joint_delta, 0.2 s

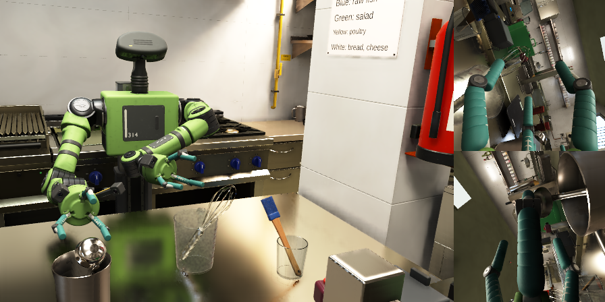R joints 44 19 -16 71 -165 20 -93, 785 -252 191, 100 9 1, 3 -23 -97, 88. L joints 94 -8 -114 72 14 -106 31, 653 11 228, 88 48 6, -13 11 99, 80. Torso joints 698. Camera 1552 -298 538, -88 40 -24, 40 92 4

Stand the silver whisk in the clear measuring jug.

done
